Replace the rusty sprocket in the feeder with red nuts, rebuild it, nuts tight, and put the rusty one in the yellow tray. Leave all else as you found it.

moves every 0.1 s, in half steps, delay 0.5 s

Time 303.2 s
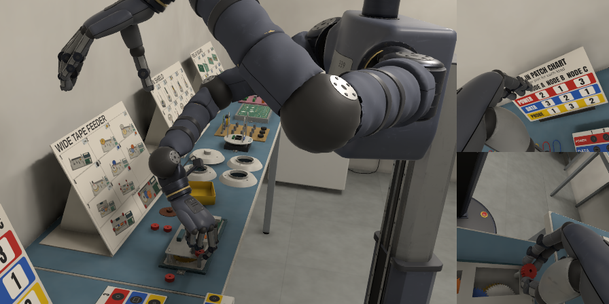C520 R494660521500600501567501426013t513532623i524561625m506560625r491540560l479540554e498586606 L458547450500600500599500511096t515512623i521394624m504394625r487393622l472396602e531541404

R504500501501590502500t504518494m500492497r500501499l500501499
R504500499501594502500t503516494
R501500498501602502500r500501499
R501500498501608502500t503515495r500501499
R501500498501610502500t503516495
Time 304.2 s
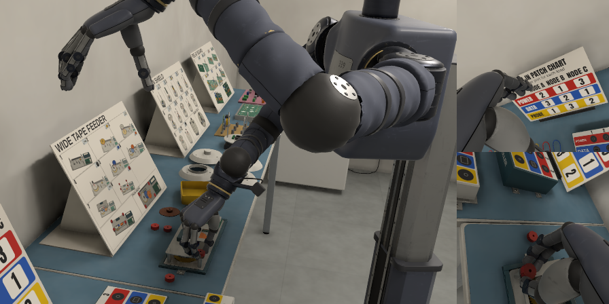C520 R495661521501600499412501452013t515532624i524561625m506560625r490542556l478542551e538618611 L458547451500600500599500511096t515512623i521394624m504394625r487393622l472396602e530541404

R501498498502578499500
R501500498502532499500
hold
R502498499
Rt502516495i499492498m500493497
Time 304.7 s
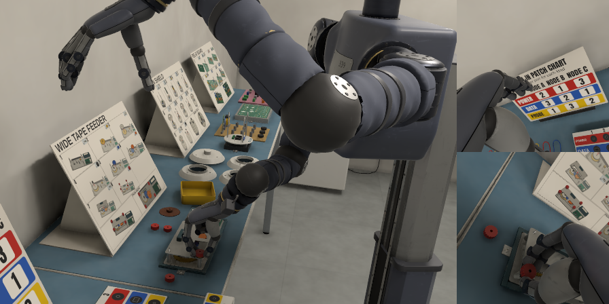C520 R495661521500600499414501551013t515532624i523561625m506559625r489542556l478542551e551626580 L458547450500600500599500511096t515512623i521394624m504394625r487393622l472396602e531541404

Rt501507498i499496499m500497499
R499500498500498500500t500499500i499500500m500501500
R500500500500484500500t500498500i500501500m500502500
R500500500500464500500t500497500i500503500m500503500
R500500500500442500500t500497500i500503500m500503500
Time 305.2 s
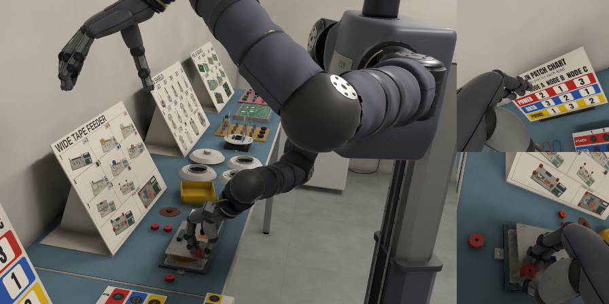C520 R495661520500600500422500563013t515532624i524561625m506560625r489542556l478542551e552626575 L458547451500600500599500511096t515512623i521394624m504394625r487393622l472396602e531541404

R500500500500422500500t500497500e472494591
R501500502500408500500t500499500m500503500r500500501l500500501
R501500502500398500500m500503500r500499502
R501500502498394499500i500501500r500498502e440454613
R499500502498394499500t500499500r500498503l500500502
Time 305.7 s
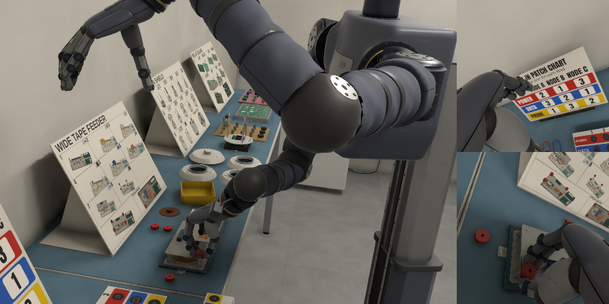C520 R495661520500600500409500541020t515529624i524564625m506563625r489542556l478542551e551626583 L458547450500600500599500511096t515512623i521394624m504394625r487393622l472396602e531541404

R499500502499394498500r500498503l501497503
R500498500499394498500r500500502l501498503
R498498501498398499500r500500502l501498503
R498500501498402499500r500500502
R496500501499408498500i500501500
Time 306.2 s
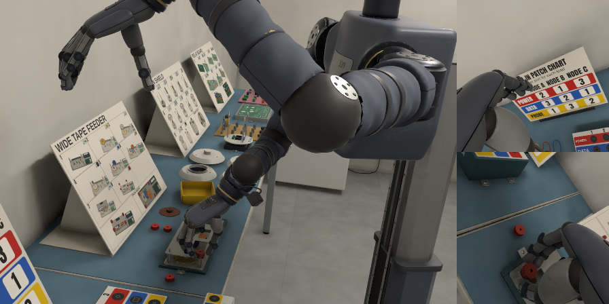C520 R495661520500600501414500449024t515528624i523566625m506566625r490541558l478542552e536617611 L458547451500600500599500511096t515512623i521394624m504394625r487393622l472396602e531541404

R494498502499414498500t500499501r500500502l500500502
R496498501499414498500r500500502e432444467
R498498499499410498500
R497498497499406498500r500500502l501500502
R499500498499400498500r500500502
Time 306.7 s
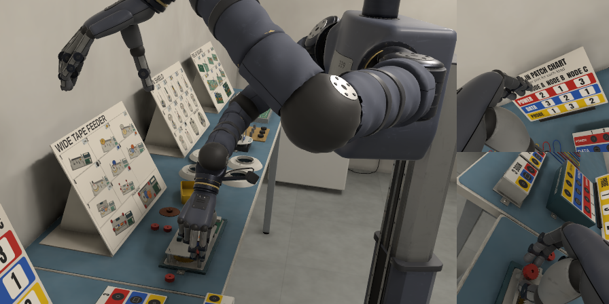C520 R495661521500600501491501400025t515527624i523567625m506567625r490540562l478539556e513597620 L458547451500600500599500511096t515512623i521394624m504394625r487393622l472396602e531541404

R499500498500396500500
R499498498500394500500e468486403
R501498498500392500500
R499500498500392500500
R499500498502392499500e487480404
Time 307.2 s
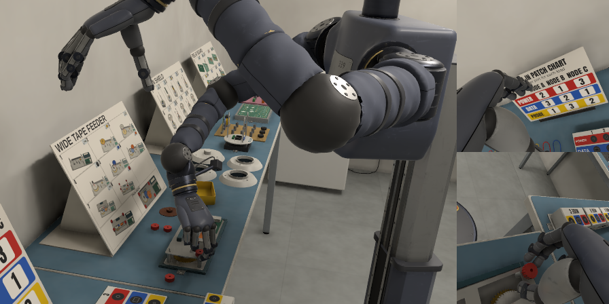C520 R494661521500600501571501429026t515526625i523567625m506567625r490540565l479539559e499589606 L458547451500600500599500511096t515512623i521394624m504394625r487393622l472396602e531541404

R499500498502394501500e489472410
R500500500502396501500e492468421
R500500500502424501500
R500500500501468502500
R500500500500494500500
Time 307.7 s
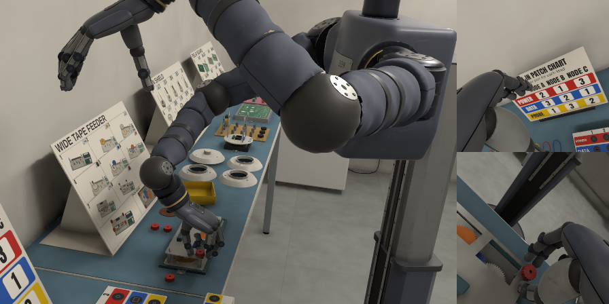C520 R494660520500600499597500523026t515526625i523567625m506567625r490540566l479539559e493584580 L457547450500600500599500511096t515512623i521394624m504394625r487393622l472396602e531541404

R499500502
Rt500503500i500498500m500498500
Rt500506500i500495500m500495500
R500500500500502500500
R500500500500510500500t500505500i500495500m500495500
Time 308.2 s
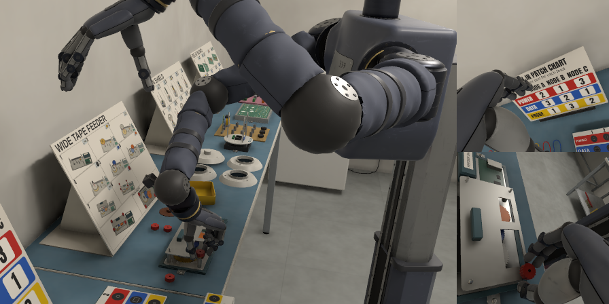C520 R494660520500600500572500570026t515526625i523567625m506567625r490540566l479539559e492580569 L458547450500600500599500511096t515512623i521394624m504394625r487393622l472396602e531541404

R501500502500520500500t500505498i500498499m500499499
R501500502500542500500t501512496i499495498m500496498r500501498l500500498
R501500502500568500500t502519493i499493497m499493496r500500497
R501500502500588500500t503519493i499492497m499492496l501500497e500512565
R501498502498600501500m499491496r500500497
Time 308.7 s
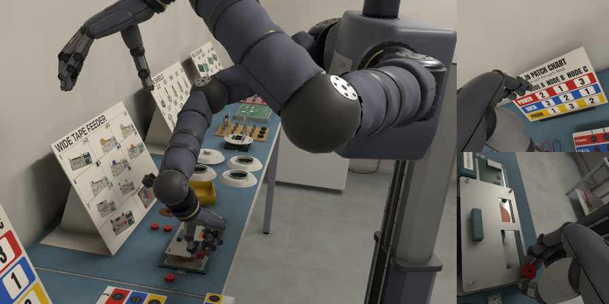C520 R494660520500600500574500567017t515530625i523563626m506562625r490540566l479539559e493580569 L458547450500600500599500511096t515512623i521394624m504394625r487393622l472396602e531541404

R501498502498608501500t504519494i498491498r500500497l501501497
R501498502500610500500i498491497e518514601
R502498501500610500500r500500497l500500498
R502500501498610501500l500500498e528506600
R502500501498606501500
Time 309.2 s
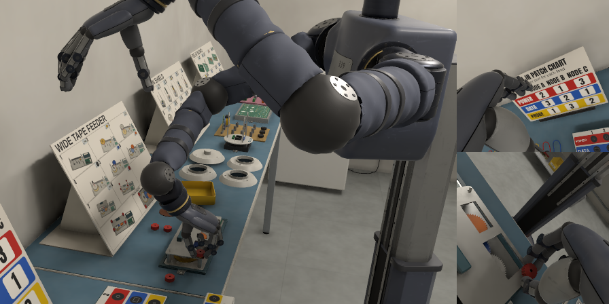C520 R494661520500600500600500506013t514533623i524562625m506562624r490540562l479539556e493584583 L457547450500600500599500511096t515512623i521394624m504394625r487393622l472396602e531541404

R502500501498598501500r500501498l500501498e541516578
R502500499498592501500e553534564
R502500499500588500500
R502500499501584502500i498490497r500501499l500501499e555540534
R502500499501584502500
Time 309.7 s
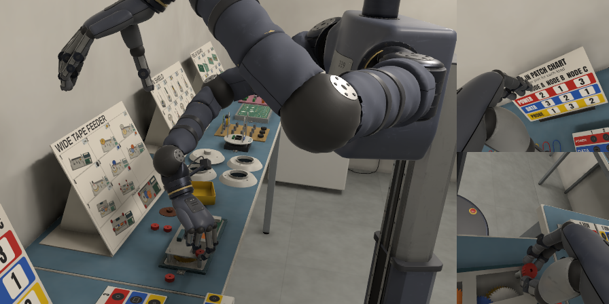C520 R494661521500600501557501418013t515534624i523562625m505562624r490540559l479540553e499586609 L458547450500600500599500511096t515512623i521394624m504394625r487393622l472396602e531541404

R502500499499590502500
R501500498499598502500r500501499
R501498498501606502500
R499500498501610502500t507517494r499501499
R499500498501610502500e575570414
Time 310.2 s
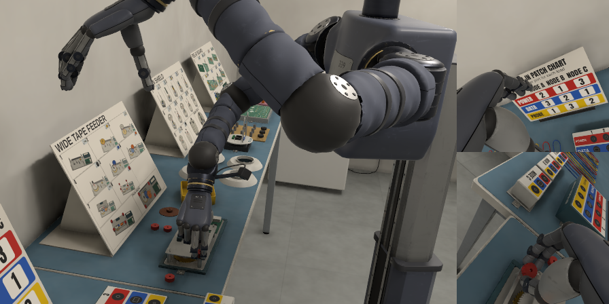C520 R495661521501600501477501403013t515534624i523562625m505562624r490541557l478541551e514597621 L458547451500600500599500511096t515512623i521394624m504394625r487393622l472396602e531541404

R499498498502610501500
R499500498502610499500m501493498r500501500
R499500498502612499500e548532376
R499500498502612501500
R501500498502588501500t503517494i499491497m500494497
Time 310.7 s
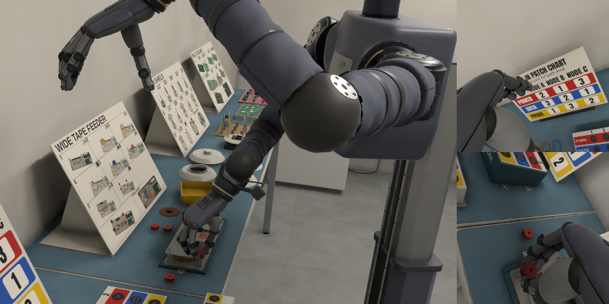C520 R495661521501600499406500465013t515533624i523562625m505561624r490542556l478541551e537618608 L458547451500600500599500511096t515512623i521394624m504394625r487393622l472396602e531541404

R502498499502544499500
Rt503514496i499493498m500496498
R500500500502502499500t503511497i498494498m500496499
Rt503510497m500497499
hold
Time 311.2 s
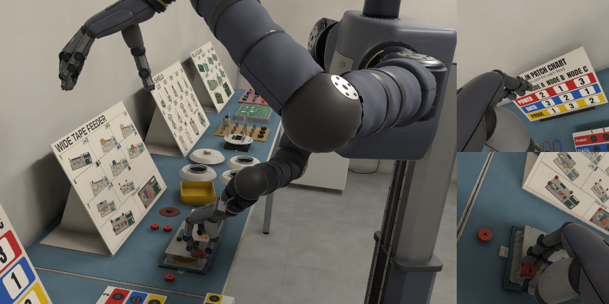C520 R495661520499600499419500559013t515533624i523561625m506561625r490543556l478541551e550626578 L458547450500600500599500511096t515512623i521394624m504394625r487393622l472396602e531541404

Rt501506498i500497499m500498499
R500500500500496500500t500501500i500499500m500499500
R500500500500488500500t500499500i500501500m500501500
R500500500499472498500t500497500i500503500m500503500
R500500500499450498500t500497500i500504500m500504500e481498559
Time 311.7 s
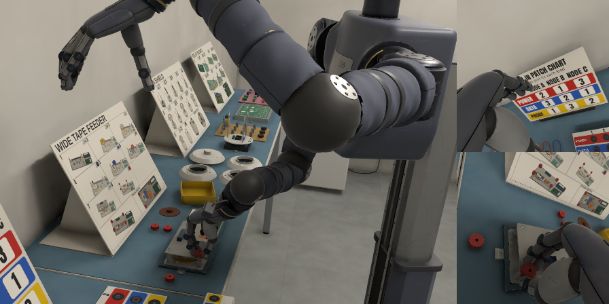C520 R495661520500600500423500563014t515532624i523562625m507561625r490543556l478541551e550626576 L458547451500600500599500511096t515512623i521394624m504394625r487393622l472396602e531541404

R501500502498426501500t500497500m500504500
R499500502498412501500i500503500
R501500502500404500500t500498500i500501500e457474606
R500500500500400500500i500501500
R500500500499398498500i500499500r500499502l500499501
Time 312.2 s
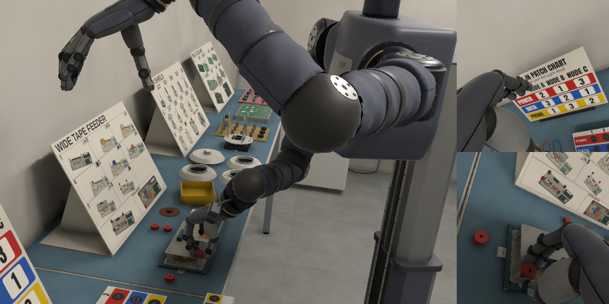C520 R495661520500600500411500545020t515529624i524565625m506564625r490543556l478541551e548626583 L458547450500600500599500511096t515512623i521394624m504394625r487393622l472396602e531541404

R500498500498398499500e431436588
R500498500498400499500l500500501
R499500502498400499500r500500502l501500502
R498500501498402499500i500501500
R496500501499406498500m500501500r500500502l501498503
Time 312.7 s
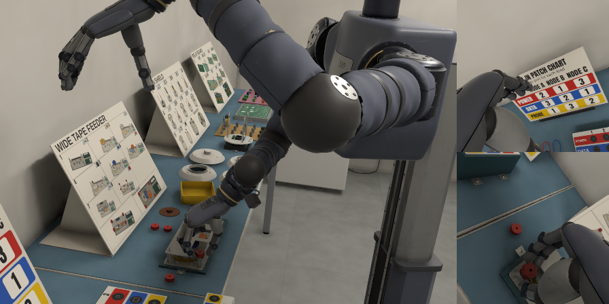C520 R495661520500600501410501457025t515527624i524567625m506566625r490543556l478541551e536618609 L458547451500600500599500511096t515512623i521394624m504394625r487393622l472396602e531541404

R496500501499414498500r500500502l501498503
R494500502498418499500t499499500
R496498499498416501500r500500502l500500502
R497498497500414500500r500500502l500500502
R499498496499410498500
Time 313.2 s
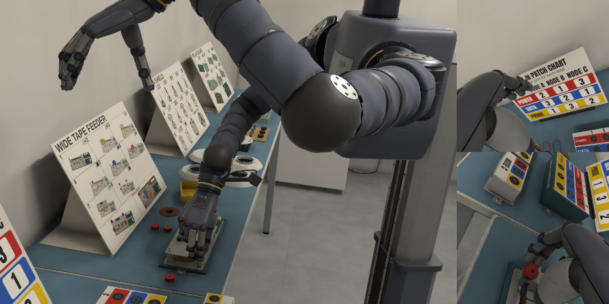C520 R495661521500600501489501401025t516527624i524567625m506567625r490542560l479540555e514597621 L458547451500600500599500511096t515512623i521394624m504394625r487393622l472396602e531541404

R499498498499404498500r500500502l500500502
R499498498500400500500
R499500498500398500500
R499500498500398500500r500499501l501500501
R501500498502398499500e481480405
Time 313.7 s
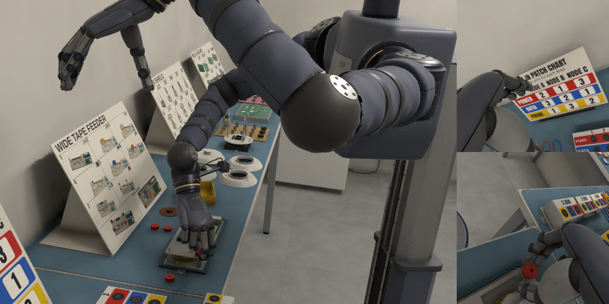C520 R494661521500600500558500419026t515526624i524567625m506567625r490542563l479539557e500588609 L458547451500600500599500511096t515512623i521394624m504394625r487393622l472396602e531541404

R501500498502400501500r500499501
R499500498501400502500r500499501
R500500500501422502500
R498500501502462501500
hold
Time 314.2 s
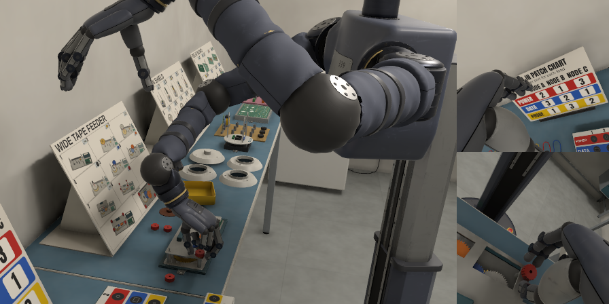C520 R494661520500600500600500501026t515526624i524567625m506567625r490541565l479539559e494585585 L457547451500600500599500511096t515512623i521394624m504394625r487393622l472396602e531541404

hold
R500500500500500500500
R502500499
Rt500504500i500496500m500496500
hold
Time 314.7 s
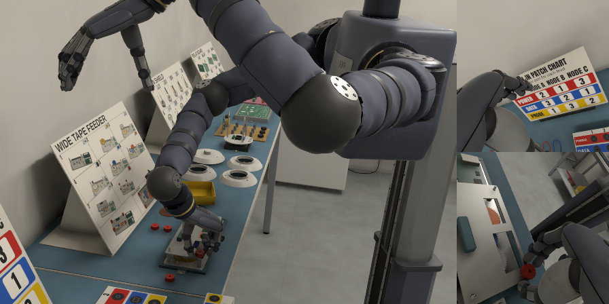C520 R494661520500600500585500553026t515526624i524567625m506567625r490540566l479539559e493583573 L458547450500600500599500511096t515512623i521394624m504394625r487393622l472396602e531541404

R500500500500508500500t500504500i500496500m500496500e497494505
R501500502500518500500t500504500i500496500m500496500
R501500502498538501500t500501500i500501500m499500500
R501500502498562501500t501507498i500498499m500498499r500500499l500501499
R501500502500582500500t502515495i499494498m500494497r500500497l500500498
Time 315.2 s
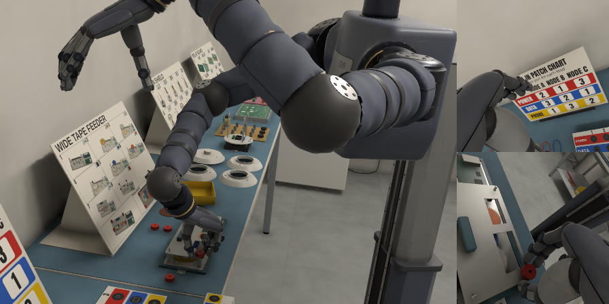C520 R494661520500600500585500553021t515529624i524564625m506565625r490540566l479539559e493583573 L458547450500600500599500511096t515512623i521394624m504394625r487393622l472396602e531541404

R501500502500598500500t503520493i499491497m500492496l501500497e509514583
R501500504498606501500r500500497l501500497
R501500504498608501500t504518494i498490497m499492497r500500497
R501500504499608498500l500500498e530510600
R501500502500608500500r500500497l500500498
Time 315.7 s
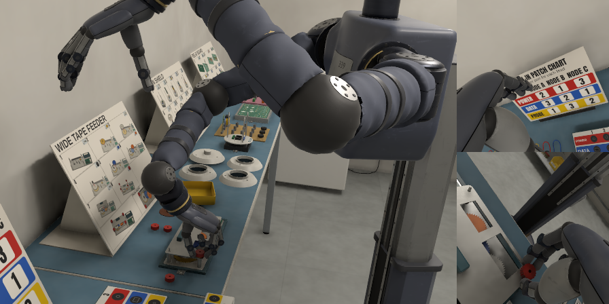C520 R494661520499600500600501510015t514532624i524562625m506562624r490540565l479539559e494585583 L457547450500600500599500511096t515512623i521394624m504394625r487393622l472396602e531541404

R502500501498604501500l500500498
R504498501498600501500e559534570
R504498499498594501500r500501498l500501498e579562552
R502500499498590501500
R502500499501588502500e576560518
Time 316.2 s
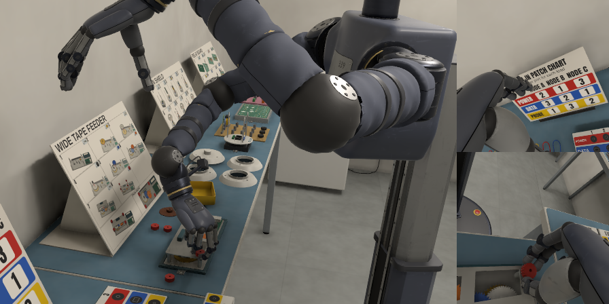C520 R494661521500600501561501421013t513533623i524562625m506561624r490540560l479539555e500588608 L458547451500600500599500511096t515512623i521394624m504394625r487393622l472396602e531541404

R504500499501594502500t505518494r499501498l500501499
R501500498501602502500
R501500498501608502500
R499500498501610502500t508518494r500502499l500501499
R499500498501610502500e582566408
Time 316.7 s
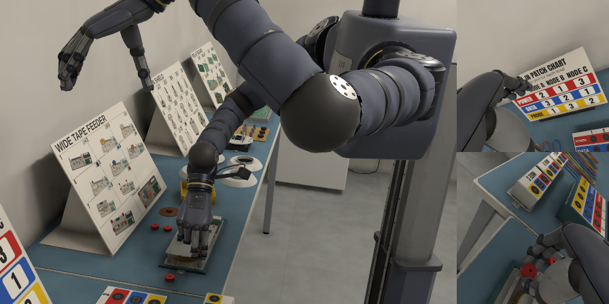C520 R495661521501600501477501403013t513533623i524561625m506561624r490541558l479540552e518601621 L458547451500600500599500511096t515512623i521394624m504394625r487393622l472396602e531541404

R499498498502608501500
R500498500502578501500
R500498500502534501500
hold
Rt511518494m500491496
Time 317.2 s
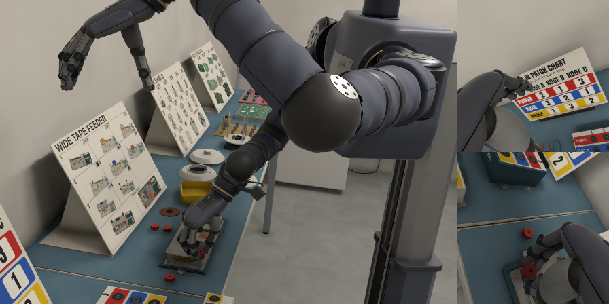C520 R495661520501600499406501466012t511533623i524561625m506561624r490543556l478542551e543621606 L458547451500600500599500511096t515512623i521394624m504394625r487393622l472396602e531541404

hold
hold
R502500499500526500500
R502500499500548500500e517508449
R502498499500536500500t512518494i498491497
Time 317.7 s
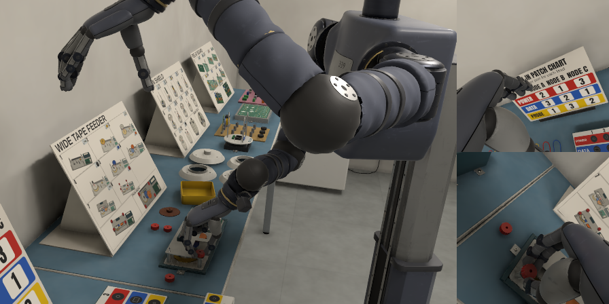C520 R495661520500600500400500500012t510534623i524560625m506561624r490543556l478542551e549625595 L457547451500600500599500511096t515512623i521394624m504394625r487393622l472396602e531541404

hold
hold
Rt513516494m500493497
hold
Rt514516495
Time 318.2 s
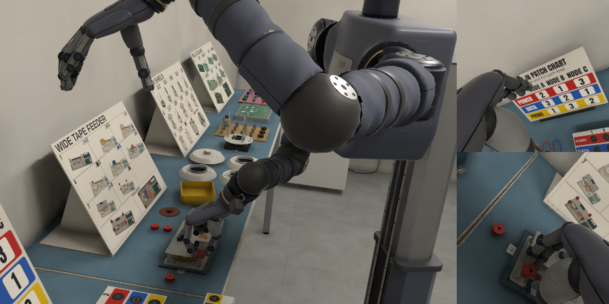C520 R495661520500600500402500522012t510534623i524561625m506560624r490543556l478542551e551626589 L458547450500600500599500511096t515512623i521394624m504394625r487393622l472396602e531541404

Rt507508498i499495498m500497499
Rt499500500i500499500m499500500
R500496500t499499500i500502500m500501500
Rt500497500i500503500m500503500
R500494500500494500500t501497500i500504500m500504500
R500488500500482500500t502495500i500505500m500505500r500499502l500499501
R500486500500462500500t503495500m500504500r500496504l501497503
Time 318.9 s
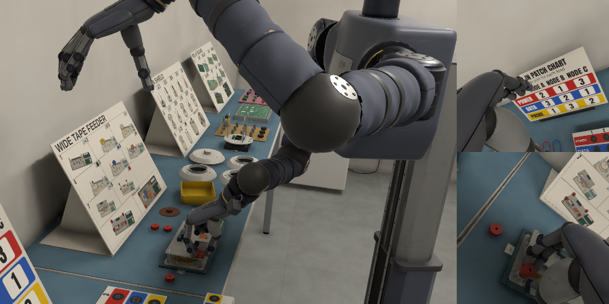C520 R495661520500600500403500522013t510533623i525561625m506561624r490543556l478542551e551626589 L457547451500600500599500511096t515512623i521394624m504394625r487393622l472396602e531541404

R498484499500440500500t504496501i499502500m500503501r500499505l500499504
R493484496500422500500r500499503l501499503
R487484491500410500500r500501505l501500506e431460580
R481486485500402500500e413448575
R476492480499396498500
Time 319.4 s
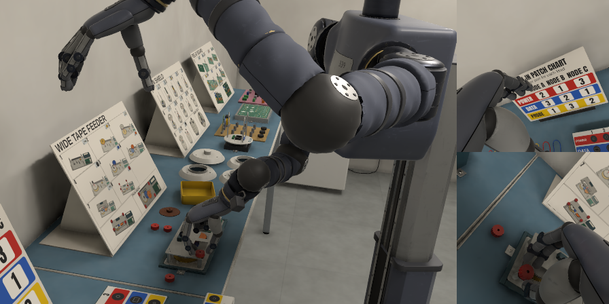C520 R495658520500600500400500507024t511527623i525567625m506566624r490542557l478541552e549625593 L458547450500600500599500511096t515512623i521394624m504394625r487393622l472396602e531541404

R470498475499396498500r500500502
R468498474498400499500
R468498474498404499500r500499501
R468500476498410499500r500499501
R468500474499414498500
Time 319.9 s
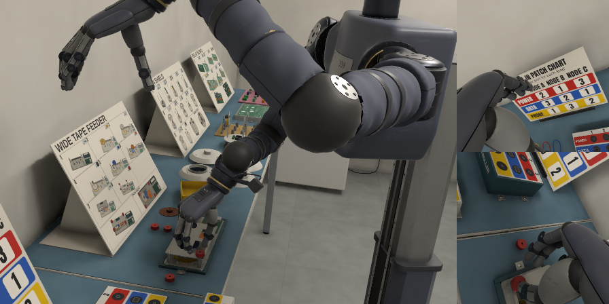C520 R490655516500600501437501422028t514525624i524568625m506568625r490541564l479539559e530614611 L458547451500600500599500511096t515512623i521394624m504394625r487393622l472396602e531541404

R470504475499412498500e450472425
R476514480500408500500
R485524485498406501500
R493526491498408501500
R499526496500412500500
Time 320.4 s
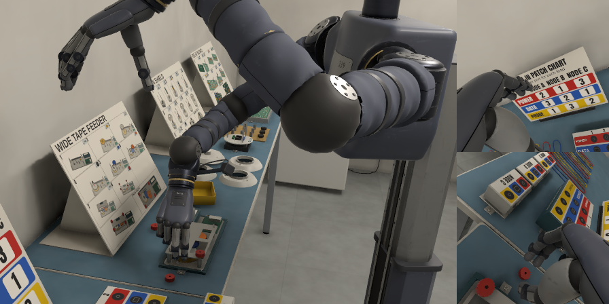C520 R482655510500600501511501401028t514525624i524568625m506568625r490540566l479540559e506597606 L458547451500600500599500511096t515512623i521394624m504394625r487393622l472396602e531541404

R500524500500422500500
R500518500500440500500
R500508500500468500500
hold
R499502504
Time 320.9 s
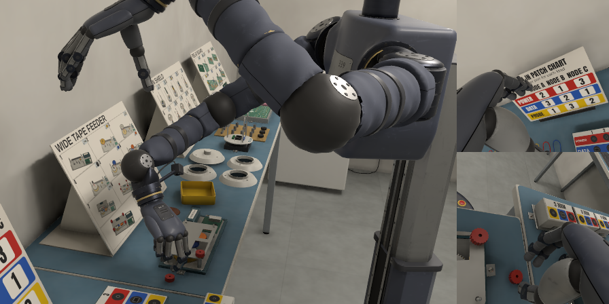C520 R479661506500600500583500444028t514525624i524568625m506568625r490540566l479540559e498593579 L457547450500600500599500511096t515512623i521394624m504394625r487393622l472396602e531541404

hold
hold
R498502501
R499508502
R499514502
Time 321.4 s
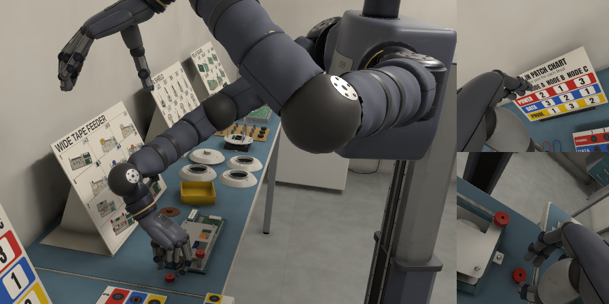C520 R479663506500600500595500469028t514525624i524568625m506568625r490540566l479540559e498590569 L458547450500600500599500511096t515512623i521394624m504394625r487393622l472396602e531541404

R500520500
R500522500
R500522500
R500514500
hold
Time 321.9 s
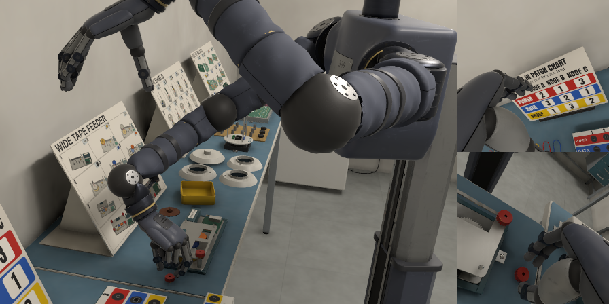C520 R478665507500600500595500469028t514525624i524568625m506568625r490540566l479540559e499591568 L458547450500600500599500511096t515512623i521394624m504394625r487393622l472396602e531541404

hold
hold
Rt500505500i500496500m500495500
hold
R502500499t501505500i500496500m500495500
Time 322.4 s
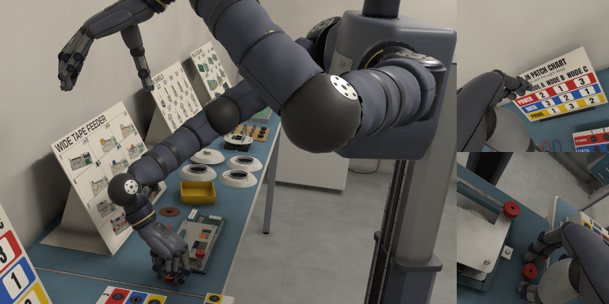C520 R478669507500600500595500469028t515525624i524568625m506568625r490540566l479540559e500592565 L458547450500600500599500511096t515512623i521394624m504394625r487393622l472396602e531541404

Rt501505500i500496500m500496500
Rt500502499i500499500m500499499
R500500500t501511497i499496499m500495498r500500498l500500499
Rt502518494i499493497m500491496r500500497l500500497
Rt502520493i499490497m500489496
R500494500500496500500r500500497
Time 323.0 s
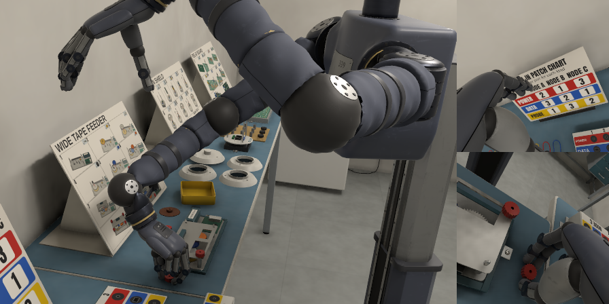C520 R478669507500600500595500469019t515529625i524563625m506562626r490540566l479540559e500592565 L458547450500600500599500511096t515512623i521394624m504394625r487393622l472396602e531541404

R500486500500488500500r500500497l501501498
R500472500500470500500t501518494l501501498
R500456500500448500500i498492497m499489495r500500497l501501498
R498446509500432500500l500500498e484460471
R497440528501420502500r500501497l500500498
